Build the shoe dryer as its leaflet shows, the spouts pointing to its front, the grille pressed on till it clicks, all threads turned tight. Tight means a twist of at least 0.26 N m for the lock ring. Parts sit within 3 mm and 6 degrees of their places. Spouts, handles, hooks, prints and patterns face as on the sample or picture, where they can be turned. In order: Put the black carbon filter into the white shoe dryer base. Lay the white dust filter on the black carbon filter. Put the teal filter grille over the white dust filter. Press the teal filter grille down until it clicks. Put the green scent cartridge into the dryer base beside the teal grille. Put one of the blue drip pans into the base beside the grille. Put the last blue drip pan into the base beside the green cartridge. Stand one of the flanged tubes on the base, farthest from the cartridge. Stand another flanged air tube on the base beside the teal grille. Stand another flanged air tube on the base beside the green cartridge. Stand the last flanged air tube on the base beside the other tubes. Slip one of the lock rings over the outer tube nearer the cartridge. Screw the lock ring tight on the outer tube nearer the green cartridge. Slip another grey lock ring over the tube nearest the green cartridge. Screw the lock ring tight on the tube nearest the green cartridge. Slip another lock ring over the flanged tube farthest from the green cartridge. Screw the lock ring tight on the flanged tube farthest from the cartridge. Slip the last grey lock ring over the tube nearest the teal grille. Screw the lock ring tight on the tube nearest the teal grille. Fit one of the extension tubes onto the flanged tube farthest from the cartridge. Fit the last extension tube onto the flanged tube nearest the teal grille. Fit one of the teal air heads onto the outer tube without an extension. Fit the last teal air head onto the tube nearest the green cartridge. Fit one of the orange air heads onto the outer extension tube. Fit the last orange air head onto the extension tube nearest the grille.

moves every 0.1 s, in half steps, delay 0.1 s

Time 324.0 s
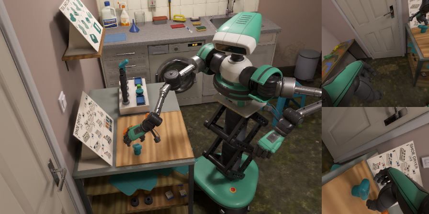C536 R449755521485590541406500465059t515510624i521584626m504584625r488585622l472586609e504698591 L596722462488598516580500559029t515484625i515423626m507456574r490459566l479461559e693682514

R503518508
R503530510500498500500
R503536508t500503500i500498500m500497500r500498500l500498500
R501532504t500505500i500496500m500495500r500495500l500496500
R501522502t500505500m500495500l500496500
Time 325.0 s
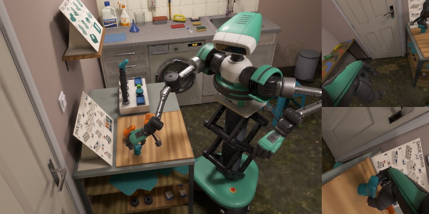C536 R449763523484590541407500463044t515517624i521576626m504575626r488576622l472579610e504702593 L596722462488598516580500559029t515484625i515423626m507456574r490459566l479461559e693682514

Rt499500500i500498500m500499500r500494500l500496500
Rt500505499i500497499m500499499r500495500l500493500
Rt500510499i500496499m500499499
Rt501512498i500495499m500497499
Ri500494499m500496499r500498500l501498500
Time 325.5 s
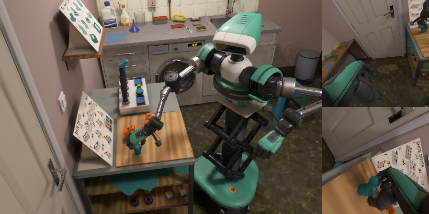C536 R449763523484590541407500463041t515517624i521573626m504574626r488568622l472570610e504702593 L596722462488598516580500559029t515484625i515423626m507456574r490459566l479461559e693682514

R500494500t501511498i499493499m500495499e496490501
R501476502
R501452504
R506426518
R512412533
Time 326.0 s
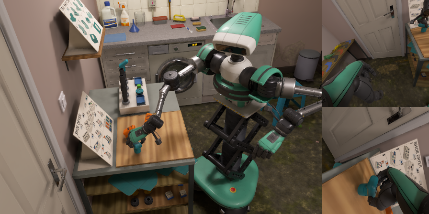C536 R450759523484590541407500463040t515518624i521573626m504573626r488566622l473568610e502699594 L596722462488598516580500559029t515484625i515423626m507456574r490459566l479461559e693683514

R518408554500500500500
R522414571e457460584
R523424585
R523434595
R520440602502500499500
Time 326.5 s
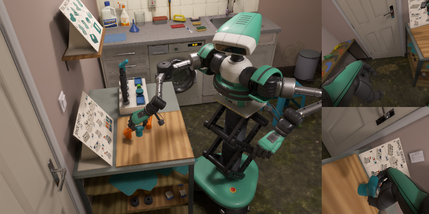C536 R454737537483590540407499463040t515518624i521573626m504573626r488566622l473568610e492690613 L596722462488598516580500559029t515484625i515423626m507456574r490459566l479461559e693683514

R517446604
R516452605506494501500
R514456607512486503500e500476604
R514460609518476507500
R510464612519472509500
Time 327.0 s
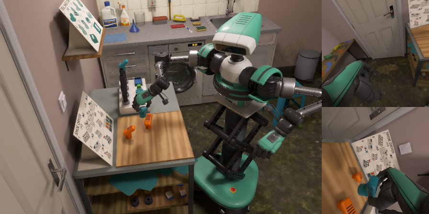C536 R459724563480588542409499458040t515518624i521573626m504573626r488566622l473568610e489685639 L596722462488598516581500559029t515484625i515423626m507456574r490459566l479461559e693683514

R506468612516470508500
R503470612515468507500
R500470614513468508500
R497472614510470507500
R493472615508470507500
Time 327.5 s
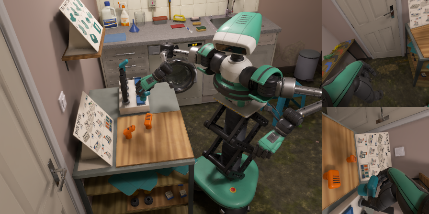C536 R459715592461580545424500435040t516518624i521573626m504573626r488566622l473568610e498683671 L596722462488598516581500559029t515484625i515423626m507456574r490459566l479461559e693682514

R487474614506468505500
R481476616505468504500e628514607
R478478615502470503500e632518584
R472480613501470502500e624520563
R466480612500470500500e606518543
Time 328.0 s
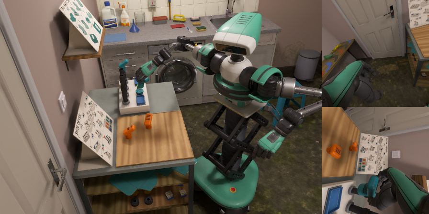C536 R456709621446576535445500416040t516518624i521573626m504573626r488566622l473568610e528686700 L596722462488598516581500559029t515484625i515423626m507456574r490459566l479461559e693683514

R460482611500468497500t499510499e579520526
R455480610499468496500e551520515
R448486608498468494500e514516502
R442490603498468491500
R435492597500468490500
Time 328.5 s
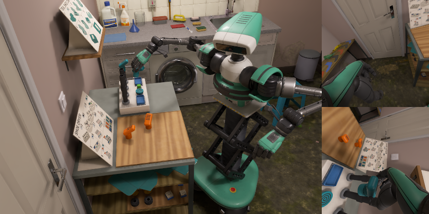C536 R445704649440578518470499405040t515518624i521573626m504573626r488566622l473568610e546691706 L596721462488598516580500559029t515484625i515423626m507456574r490459566l479461559e693682514

R429494592501468487500
R425498583501470487500
R423502574499472486500
R430510559501476487500t501511498i500494499m500496499
R438518544502480489500
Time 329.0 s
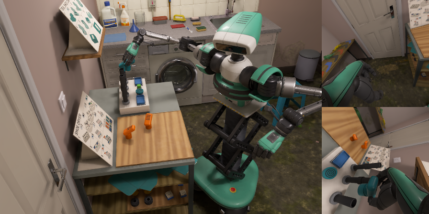C536 R427704671447585501497500400040t514518624i521572626m504573626r488566622l473568610e529687700 L596722462488598516580500559029t515484625i515423626m507456574r490459566l479461559e693682514

R443526534503482488500
R458534524503486488500
R477542512503490490500
R490534507
hold
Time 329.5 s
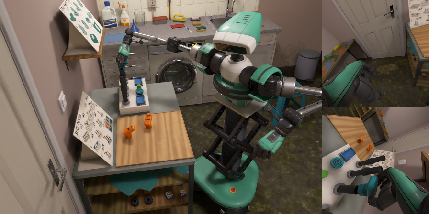C536 R415711678456590494513499401040t515518624i521573626m504573626r488566622l473568610e508681684 L596722462488598516580500559029t515484625i515423626m507456574r490459566l479461559e693682514

hold
R500498500
hold
Rt501513498i500492498
R500500500500498500500t502525494i500486497m500492498
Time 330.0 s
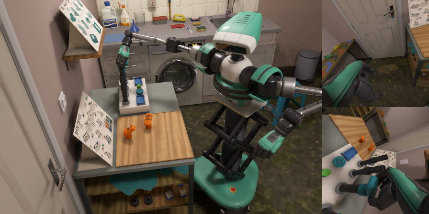C536 R415713679456590494513500401040t515518624i521573626m504573626r488566622l473568610e507681684 L596722462488598516580500559029t515484625i515423626m507456574r490459566l479461559e693682514

R500502500t504539487i499479494m500488497
Rt505542484i499477493m501487496
Rt505542484i499475492m501485495r500498500l500498500
Rt504541484
hold
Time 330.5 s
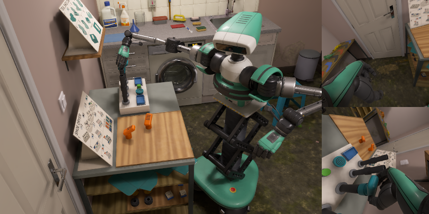C536 R415714679456590494514500401037t515521624i521573626m504573626r488565622l473567610e507681683 L596722462488598516580500559029t515484625i515423626m507456574r490459566l479461559e693682514

Ri500474492
R500502500500506500500
R500508500500514500500
R502510499500512500500
R502508499
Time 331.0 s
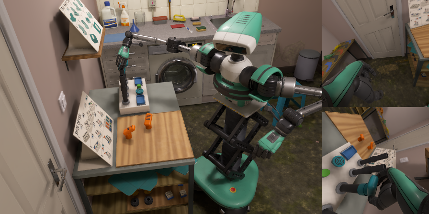C536 R415715679456590497508500400037t515520624i522573626m504573626r488564622l473567610e509682685 L596722462488598516580500559029t515484625i515423626m507456574r490459566l479461559e693682514

R500508500
R500510500
R500512500
R500514500
R500514500
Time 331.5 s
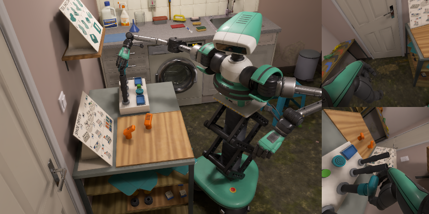C536 R415717679456590497507500400037t515520624i522573626m504573626r488564622l473567610e510683687 L596722462488598516580500559029t515484625i515423626m507456574r490459566l479461559e693682514

R500514500
R498516501
R498516501t506541484m500484495
R498516501
R500514500
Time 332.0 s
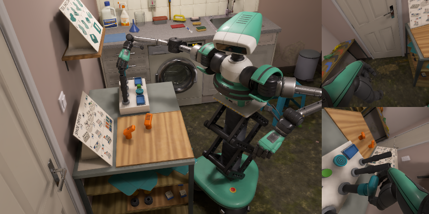C536 R415720679456590497507500400037t515520624i522573626m504573626r488564622l473567610e511683687 L596722462488598516580500559029t515484625i515423626m507456574r490459566l479461559e693682514

R500514500
R500514500
R498518501
R496522501
R496526501
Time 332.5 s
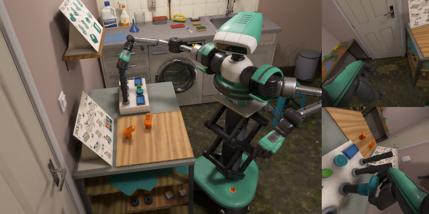C536 R415721679455589496507499400037t514520624i522573626m504573626r488564622l473567610e511684688 L597722462488598516580500559029t515484625i515423626m507456574r490459566l479461559e693682514

R496530501
R497534502
R494504502502500499500
Rt507542484i499476493m501486496
hold
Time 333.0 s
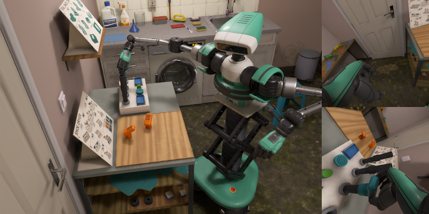C536 R415721679455589497506500400038t514520624i522572625m504573626r488564622l473567610e512684688 L597722462488598516580500559029t515484625i515423626m507456574r490459566l479461559e693682514

hold
hold
hold
R500506503502492499500
R502504503500486500500t504541485
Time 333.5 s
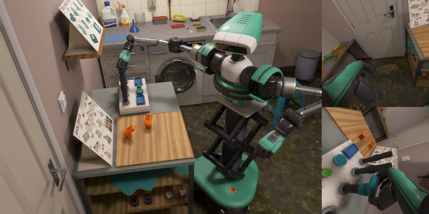C536 R415721678455589496507499400038t514520624i522572626m504573626r488564622l473567610e512684688 L596722462488598516580500559029t515484625i515423626m507456574r490459566l479461559e693682514

R502504503
hold
Rt505540486
hold
Rt503531491i499482495m500489497
R498502501t501511498i500494499m500496499
Rt500499500i500501500m500501500r500501500l500501500
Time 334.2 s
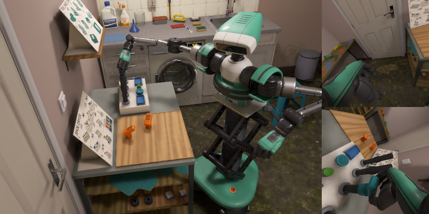C536 R416721679455589493512499401038t513520624i522572626m504574626r488564622l473567610e510684687 L596722462488598516580500559029t515484625i515423626m507456574r490459566l479461559e693682514

Rt500499500i500501500m500501500r500502500l500502500
Rt500499500i500502500m500502500r500503500l500503500
R500500500t500499500i500502500m500502500r500503500l500503500
R500496500t501494500i500505500m500505500r500507500l500507500
R500476500t502490500i500510500m500509500r500516500l500515500
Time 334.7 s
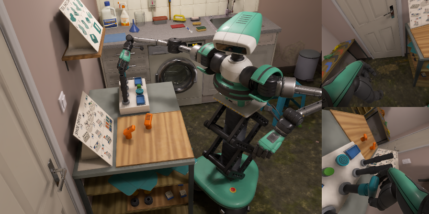C536 R416722679455589494513499401044t513517624i522575626m504576626r488567622l473569610e510684687 L596722462488598516580500559029t515484625i515423626m507456574r490459566l479461559e693682514

R502456499501502502500t502493500i500507500m500507500r500515500
R506438495502512509500t501497500m500503500
R514432489500524517500t501500500m500500499l500504499
R530432480500532520500t500501500
R543438468500534520500i499500500l500501500
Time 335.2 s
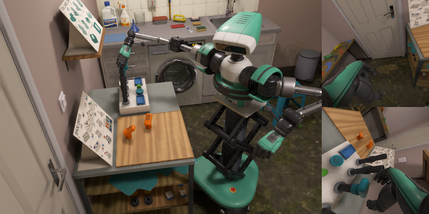C536 R416710678450586499504501400059t515509624i522584626m504584626r488584622l473585609e516683692 L596722462488598516580500559029t515484625i515423626m507456574r490459566l479461559e693682514

R555448457500536517500t500501500
R562458446501536514500e578512539
R568466440502538509500e571508529
R569470439501538504500e554500520
R569476439499538498500e539492513
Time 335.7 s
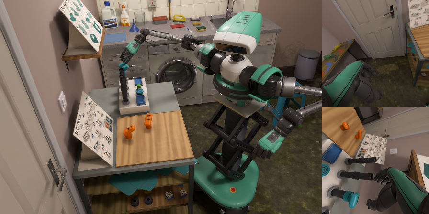C536 R430697668441578518472501404058t515510624i521584626m504584625r488584622l473586609e538686704 L596722462488598516580500559029t515484625i515423626m507456574r490459566l479461559e693682514

R569478442496538495500e522490506
R567480443494540492500e506490501
R564482445492538489500
R561486448489536486500
R559486452488536484500
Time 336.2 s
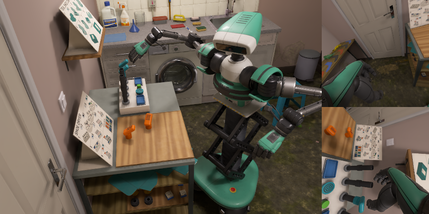C536 R449691653455582535438500421058t515510624i521584626m504584625r488584622l473586609e542683705 L596722462488598516580500559029t515484625i515423626m507456574r490459566l479461559e693682514

R557488453485534483500
R554490455483532483500
R552492459480532483500
R549492462477530482500
R548494464475528483500
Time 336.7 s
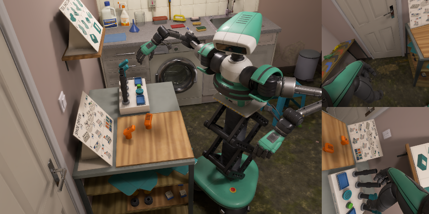C536 R463689642476591534420501440058t515510624i521584626m504584625r488584622l473586609e536681703 L596722462488598516580500559029t515484625i515423626m507456574r490459566l479461559e693682514

R545498467474528485500
R545504470474526485500e493504498
R541508472472524486500e501510502
R535520477471524487500
R527528485472524489500
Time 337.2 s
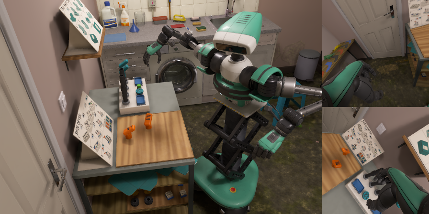C536 R475690633494599515408501461058t515510624i521584626m504584625r488584622l473586609e534682702 L596722462488598516580500559029t515484625i515423626m507456574r490459566l479461559e693682514

R514522492481514491500
hold
hold
hold
B501502496
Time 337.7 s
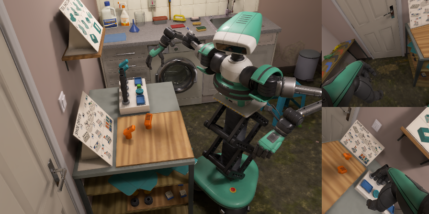C536 R479694630501600502404501471058t515510624i521584626m504584625r488584622l473586609e538683704 L596722462488598516580500559029t515484625i515423626m507456574r490459566l479461559e693682514

B505510485
B510520469
B516531453
R502498489501500502500 B520538441
R500498490 B524544432
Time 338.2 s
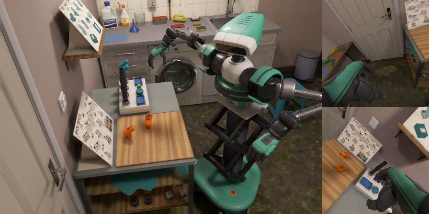C536 R483694633501600501402501479058t515510624i521584626m504584625r488584622l473586609e548683701 L587721456489598516585500553029t515484625i515423626m507456574r490459566l479461559e688682499

B525546427
B526547426
B524544430
B521538439
B516531451
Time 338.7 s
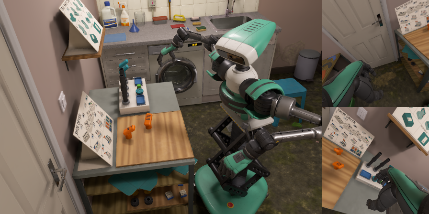C536 R498694634501600502400501504058t515510624i521584626m504584625r488584622l473586609e578683685 L554722437494598519595500530029t515484625i515423626m507456574r490459566l479461559e662682454

B511522466
B506511482
hold
hold
hold
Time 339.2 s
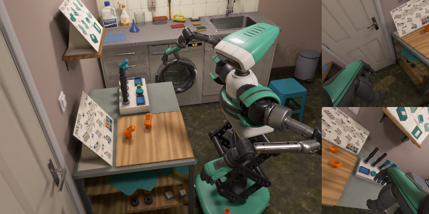C536 R504694634501600502401501514058t515510624i521584626m504584625r488584622l473586609e589683676 L538722432496598520598500519029t515484625i515423626m507456574r490459566l479461559e648682438

hold
R501498494
hold
hold
hold
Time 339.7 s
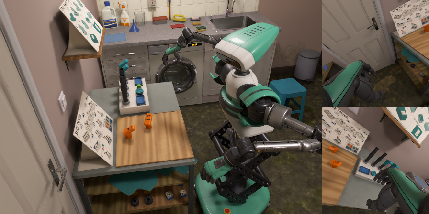C536 R504694634501600502401501514058t515510624i521584626m504584625r488584622l473586609e589683676 L539722432496598520598500520029t515484625i515423626m507456574r490459566l479461559e648682438

R482494499497506500500t500499500i500501500m500501500r500501500l500501500
R460490492496516501500
R434504481492524503500
R415522473490530503500
R407536464488534504500
